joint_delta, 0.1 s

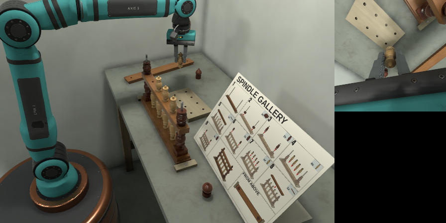R joints -12 1 94 0 85 -59, 658 123 206, 0 0 -100, -95 33 0, 24. Camera 413 -864 718, 15 78 -61, 98 -19 0

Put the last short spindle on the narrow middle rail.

R526433545499525474478
